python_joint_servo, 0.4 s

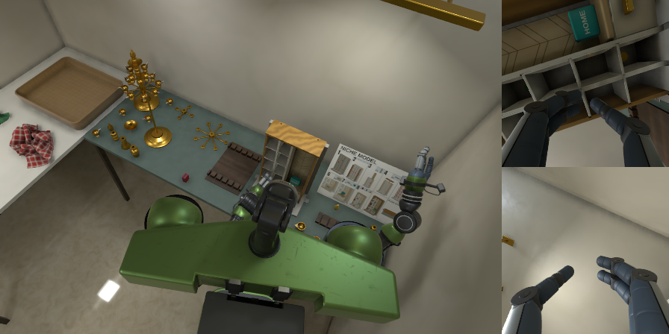R joints 51 10 135 93 -36 88, 499 -526 1446, 91 -38 16, -5 -51 -86, 33, tips 0 -25 145, 12 24 147, -12 24 147. L joints -27 -2 98 -21 -52 -2, 614 -13 979, 91 -41 -11, 6 39 -92, 13, tips 0 16 146, 12 -14 146, -12 -14 147. Torso joints 709. Base. Camera -217 35 2276, 56 2 -83, 14 -99 6
right.servo_j([0.886, 0.182, 2.355, 1.622, -0.633, 1.539])
right.gripper.move(0.033)
right.move_thumb(0.000, -0.025, 0.145)
right.move_index(0.012, 0.024, 0.147)
right.move_middle(-0.012, 0.024, 0.147)
left.servo_j([-0.480, -0.042, 1.705, -0.370, -0.905, -0.029])
left.gripper.move(0.013)
left.move_thumb(0.000, 0.016, 0.146)
left.move_index(0.012, -0.014, 0.146)
left.move_middle(-0.012, -0.014, 0.147)
torso.move(0.709)
base.move(0.000, 0.000, 0.000)

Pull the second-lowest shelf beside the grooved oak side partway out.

right.servo_j([0.885, 0.183, 2.354, 1.621, -0.633, 1.539])
right.move_thumb(0.000, -0.025, 0.146)
right.move_middle(-0.012, 0.026, 0.147)
left.servo_j([-0.393, 0.021, 1.655, -0.037, -0.907, 0.043])
left.move_thumb(0.000, 0.015, 0.145)
left.move_middle(-0.012, -0.015, 0.147)
